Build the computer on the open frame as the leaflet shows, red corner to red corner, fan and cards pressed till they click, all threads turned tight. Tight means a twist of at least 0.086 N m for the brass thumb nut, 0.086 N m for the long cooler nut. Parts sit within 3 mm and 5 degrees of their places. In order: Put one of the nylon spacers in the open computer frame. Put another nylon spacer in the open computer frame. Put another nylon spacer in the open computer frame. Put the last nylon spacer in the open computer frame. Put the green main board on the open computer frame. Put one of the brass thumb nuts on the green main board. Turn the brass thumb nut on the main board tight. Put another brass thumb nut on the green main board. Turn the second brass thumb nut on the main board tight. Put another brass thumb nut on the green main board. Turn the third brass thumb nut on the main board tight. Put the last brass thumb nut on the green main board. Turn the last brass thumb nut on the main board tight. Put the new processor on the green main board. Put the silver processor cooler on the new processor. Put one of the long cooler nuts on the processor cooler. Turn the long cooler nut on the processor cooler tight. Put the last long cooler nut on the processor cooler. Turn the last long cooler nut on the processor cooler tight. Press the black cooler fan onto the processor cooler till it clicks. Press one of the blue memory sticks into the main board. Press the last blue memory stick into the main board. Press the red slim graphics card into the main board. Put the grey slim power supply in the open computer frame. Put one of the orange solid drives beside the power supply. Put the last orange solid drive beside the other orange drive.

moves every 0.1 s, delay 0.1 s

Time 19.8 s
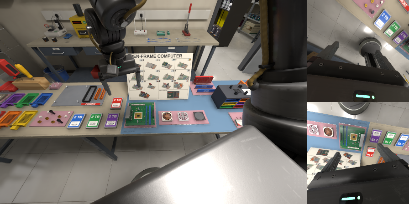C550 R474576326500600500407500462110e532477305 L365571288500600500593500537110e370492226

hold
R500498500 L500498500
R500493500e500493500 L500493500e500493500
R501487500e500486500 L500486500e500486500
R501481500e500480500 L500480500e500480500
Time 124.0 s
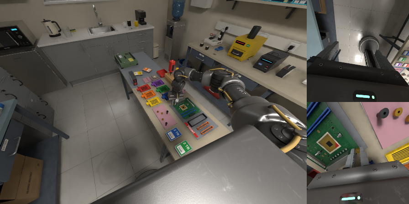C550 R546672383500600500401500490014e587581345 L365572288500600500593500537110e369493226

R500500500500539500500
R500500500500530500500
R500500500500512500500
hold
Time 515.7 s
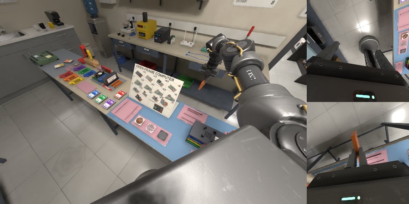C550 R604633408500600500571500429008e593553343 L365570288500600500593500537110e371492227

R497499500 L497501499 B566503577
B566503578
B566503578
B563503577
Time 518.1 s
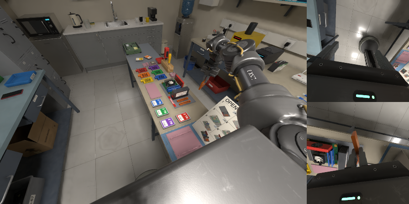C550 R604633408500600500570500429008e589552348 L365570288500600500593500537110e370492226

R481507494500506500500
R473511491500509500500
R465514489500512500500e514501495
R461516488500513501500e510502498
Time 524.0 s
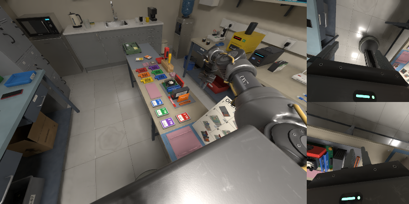C550 R605647407500600500574500433020e588561348 L365570288500600500593500537110e370492226

hold
B498500498
B492500490
B484500479
B475501467
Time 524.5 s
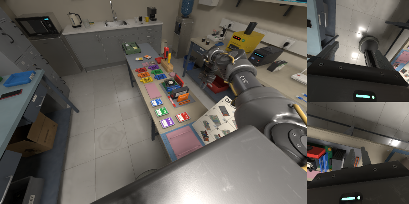C550 R605647407500600500574500433020e589561347 L365571288500600500593500537110e371492225

R504498496 L504497497 B466501456
R505499497 B458502447
R503499497 B453503440
R501499498 L501499499 B446503433
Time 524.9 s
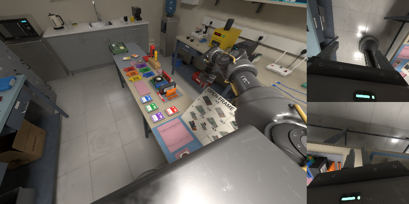C550 R605647407500600500574500433020e589561347 L365570289500600500593500537110e370492226

B441504428
B438504424
R502498497 L501499497 B438505422
B436505421
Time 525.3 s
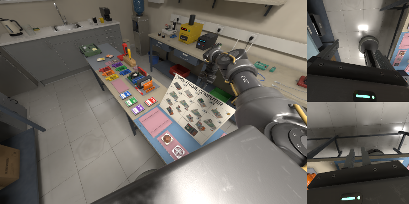C550 R605647407500600500574500433020e589561347 L365570289500600500593500537110e371492226

B436505421
B437505423
B441505428
B444504433
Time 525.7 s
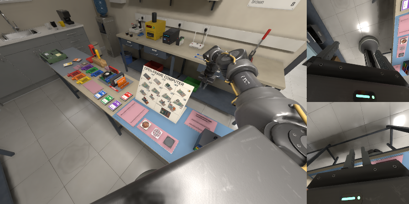C550 R605648407500600500574500433020e589561348 L365570289500600500593500537110e370492226

B448504439
R498499500 L498501499 B456503448
L497502501 B462502455
R497500502 B470502465
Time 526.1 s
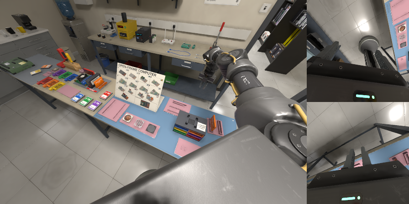C549 R605647407500600500574500433020e589561348 L365570289500600500593500537110e370492227

R496500502 L497502501 B478501474
B487501485
R496501502 L497501500
hold
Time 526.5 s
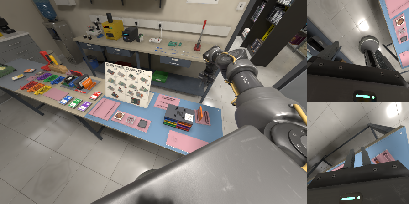C549 R604647408499600500574501433020e588561349 L365570289500600500593500537110e369492227

hold
hold
hold
hold
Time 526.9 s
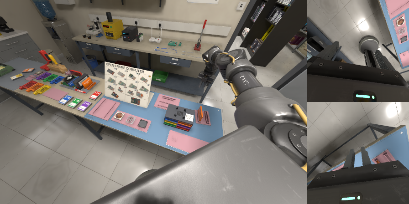C550 R605647407500600500574500433020e589561347 L365571288500600500593500537110e371492225

L501499499
hold
hold
hold
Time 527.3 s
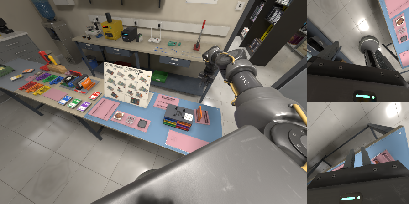C550 R604647407500600500574500433020e588561348 L365570288500600500593500537110e370492226

R500501493500499500500
R498501486500496500506
R495500475500492500500
R491498465500489500500e554488475
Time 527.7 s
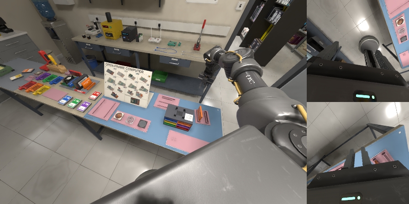C550 R604648404500600500576500435020e595559346 L365570288500600500593500537110e370492226

R489498455500486500500
R487499449500484501500
R487501446500484501500
R488503447499484501500
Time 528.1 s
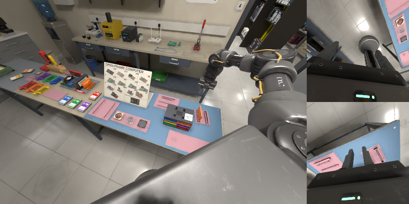C550 R599648387500600500587500451026e617555334 L365570288500600500593500537110e370492226

R488506450499484500500
R489510454499486500500
R491513462499489501500
R493515470499491501500
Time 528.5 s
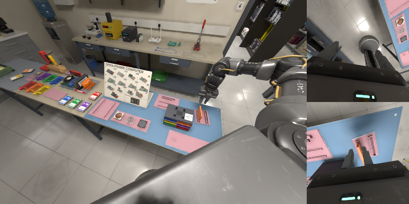C550 R594650366501600501596500472026e629556323 L365570288500600500593500537110e370492226

R495512480499494500500
R497509489499497500500
hold
R500501499
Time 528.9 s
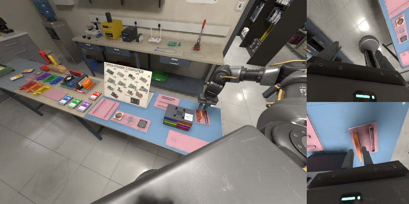C550 R592655357500600500598500481026e631557321 L365570288500600500593500537110e370492226

hold
hold
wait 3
R500502499
R500504498
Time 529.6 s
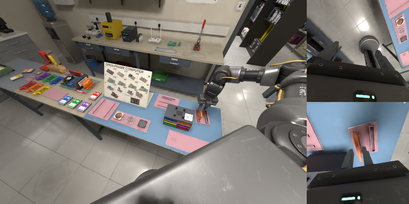C550 R592655357500600500598500481026e631558321 L365570288500600500593500537110e370492226

R500508497
R500511496
R500513497501501500500
R500512498
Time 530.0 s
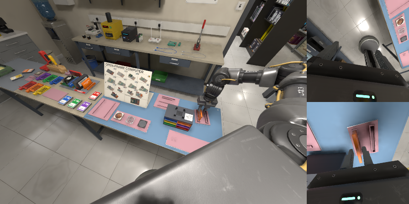C550 R592658356500600499598500481026e631559321 L365570288500600500593500537110e370492226

R500509499
R500506500
R500503500
hold
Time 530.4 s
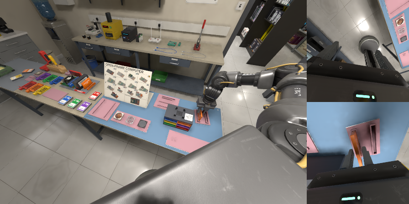C550 R592662355500600500598500480026e630560321 L365570288500600500593500537110e370492226

hold
R500500500500500500474
hold
hold
hold
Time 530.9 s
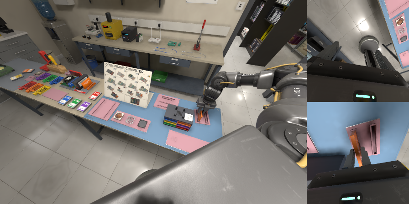C550 R592663355500600500598500480012e630560321 L365570288500600500593500537110e370492226

hold
hold
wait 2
R500482500
R500464501
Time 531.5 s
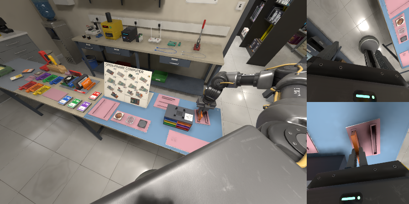C550 R592662355500600500598500480008e630560321 L365570288500600500593500537110e370492226

R501460505500502500500
R503466509499504500500
R506473518499506500500
R509478527500509500500
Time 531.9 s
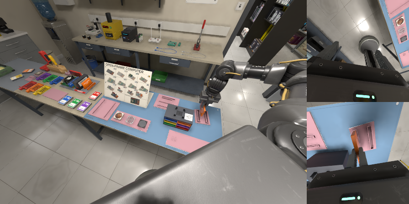C550 R593646358500600500597500476008e633556319 L365570288500600500593500537110e370492226

R512482534500511500500
R512483539500513500500e485487516 Le500500499
R513484542500514499500e480484520
R514484543501515499500e476483521
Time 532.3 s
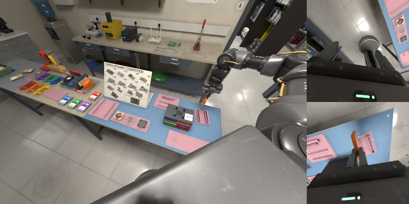C550 R598639373499600499592501460008e629552323 L365570288500600500593500537110e370492226

R514487543500515499500
R514489543501514500500
R513493539501513500500
R512496534500512499500
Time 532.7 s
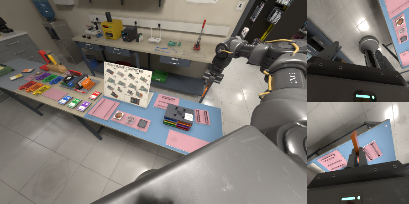C550 R604633392499600500581501441008e617547333 L365570288500600500593500537110e371491226

R508498524500508499500
R504500514501505499500
R503500506
hold
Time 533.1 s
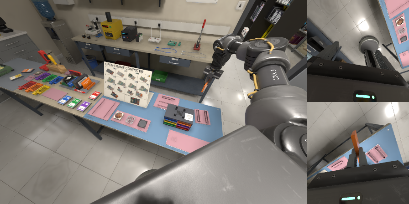C550 R607632400500600500574500432008e606548340 L365570288500600500593500537110e371491226

hold
hold
B501500501
R499500500 B505500506
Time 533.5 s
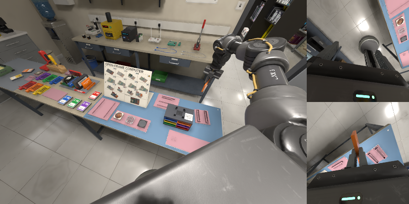C550 R608632401500600500574500432008e605548341 L365570288500600500593500537110e370491226

B513500515
B523500523
R495500502 B532500528
L496503503 B541501536
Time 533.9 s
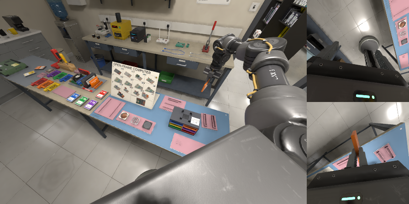C549 R607632401500600501574501432008e606548340 L365569289500600500593500537110e370492227

R498501503 B549501547
R498501502 B555501555
R498500501 L497501500 B559502562
B561502569
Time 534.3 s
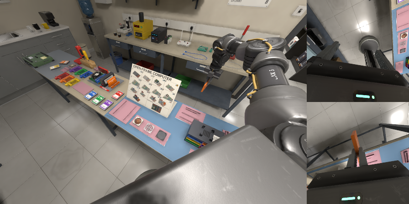C550 R607632401500600500574500432008e608548336 L365569288500600500593500537110e371491226

R497498500 B564503573
B566503576
B567503578
B564503575
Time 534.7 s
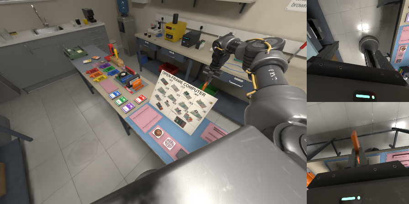C550 R607632401500600500574500433008e609548335 L365569288500600500593500537110e372491226

B561503574
B558503571
B552503563
B544502553
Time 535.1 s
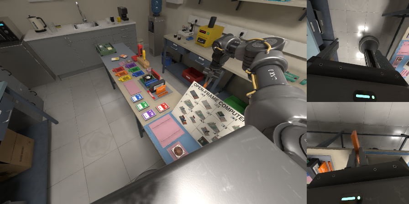C550 R607632401500600500574500432008e608548336 L365570288500600500593500537110e372491225

B537501544
L503498497 B529501534
R504499497 B520500525
B510500513
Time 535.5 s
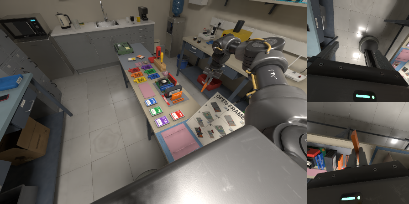C550 R607632401500600500574500432008e606548339 L365570288500600500593500537110e371491225

R503498497 L502499499
hold
hold
hold
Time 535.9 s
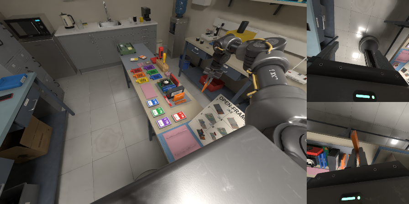C550 R607632401500600500574500432008e605548342 L365570289500600500593500537110e370492226

hold
hold
R500500499
hold
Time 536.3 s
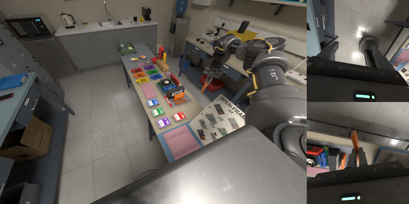C550 R607632401500600500574500432008e605548341 L365570288500600500593500537110e371491226

hold
hold
R494501499500501500500 Le497496500
R487504497500503500500
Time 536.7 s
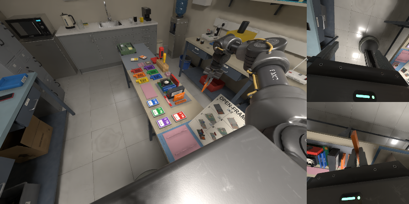C550 R607632401500600500574500432008e605548341 L365570288500600500593500537110e370492226

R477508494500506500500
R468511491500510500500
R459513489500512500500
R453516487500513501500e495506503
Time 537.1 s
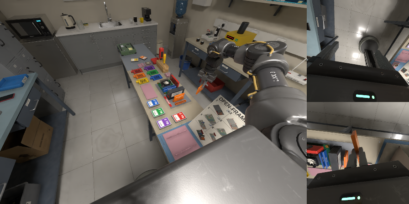C550 R596638398501600500566500425008e606550341 L365572288500600500593500537110e370492226

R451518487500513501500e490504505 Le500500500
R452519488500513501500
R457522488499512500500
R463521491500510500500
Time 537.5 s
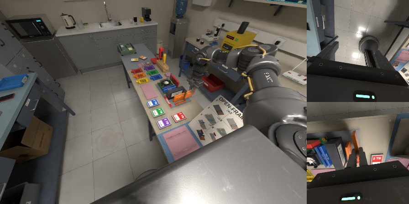C550 R576646393500600500550500414008e603553342 L365572288500600500593500537110e370492226

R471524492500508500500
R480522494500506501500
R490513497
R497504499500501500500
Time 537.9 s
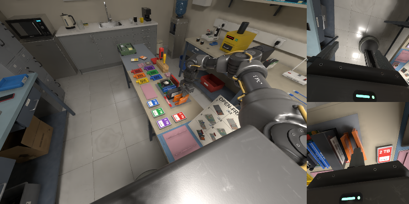C550 R565655390500600500540500409000e597560345 L365572288500600500593500537110e370492226

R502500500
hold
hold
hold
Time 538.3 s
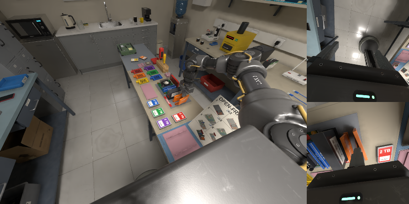C550 R565655390500600500540500408000e597560345 L365572288500600500593500537110e370492226

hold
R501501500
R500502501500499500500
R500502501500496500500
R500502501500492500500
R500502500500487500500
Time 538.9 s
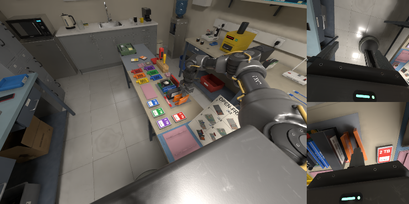C550 R565655391500600500544500410000e596560346 L365572288500600500593500537110e370492226

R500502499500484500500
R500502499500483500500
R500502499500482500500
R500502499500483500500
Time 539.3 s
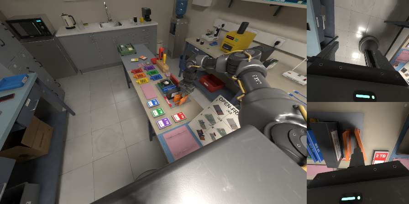C550 R564655390500600500563500422000e596559346 L365572288500600500593500537110e370492226

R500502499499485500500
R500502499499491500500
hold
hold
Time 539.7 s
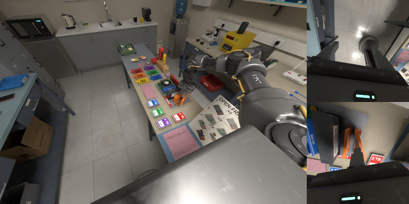C550 R564655390501600500575499434000e596558346 L365572288500600500593500537110e370492226

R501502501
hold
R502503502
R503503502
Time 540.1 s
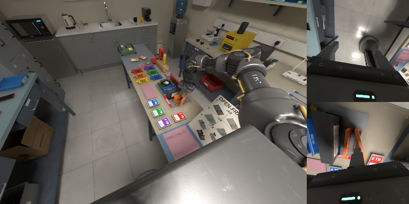C550 R564655390500600500575500434000e596558346 L365572288500600500593500537110e370492226

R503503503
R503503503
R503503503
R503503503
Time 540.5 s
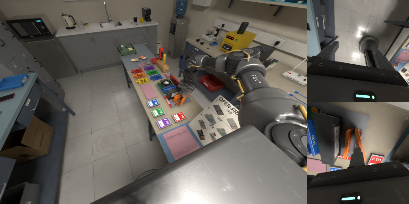C550 R565655391500600500575500434000e595559346 L365572289500600500593500537110e370492226

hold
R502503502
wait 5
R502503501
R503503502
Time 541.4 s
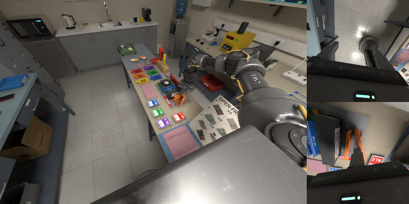C550 R565655392500600500575499434000e595559346 L365572289500600500593500537110e370492226

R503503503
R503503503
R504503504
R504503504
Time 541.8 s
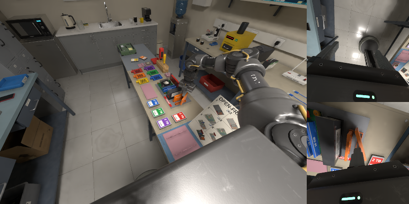C550 R566655393500600500575499434000e595559346 L365572289500600500593500537110e370492226

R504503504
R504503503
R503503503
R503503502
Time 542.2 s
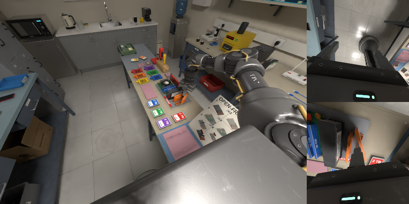C550 R567655394500600500575500434000e594559347 L365572288500600500593500537110e370492226

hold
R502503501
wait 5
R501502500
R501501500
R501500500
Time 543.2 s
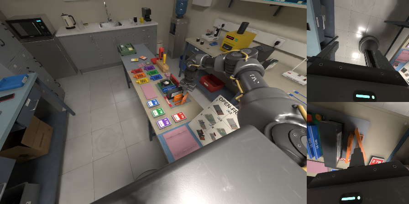C550 R567655394500600500575499434000e594559347 L365572288500600500593500537110e370492226

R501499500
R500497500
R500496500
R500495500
